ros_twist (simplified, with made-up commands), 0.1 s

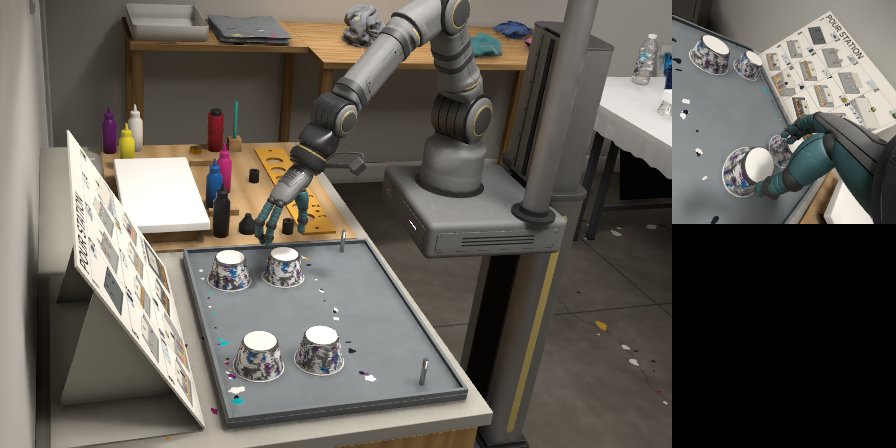R 484 280 101, 0 0 -100, 86 50 0, 66, tips 12 0 105, 18 79 106, 3 79 106. Base. Camera 775 1458 741, -27 -85 -45, -96 26 10

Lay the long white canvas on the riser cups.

twist: {linear: {x: 0.030, y: -0.062, z: 0.173}, angular: {x: 0.27, y: 0.19, z: -0.44}}
gripper: {position: 0.066}
thumb: {thumb_x: 0.000, thumb_y: 0.000, thumb_z: 0.000}
index: {index_x: 0.000, index_y: 0.000, index_z: 0.000}
middle: {middle_x: 0.000, middle_y: 0.000, middle_z: 0.000}
cmd_vel: {linear: {x: 0.000, y: 0.000}, angular: {z: 0.00}}
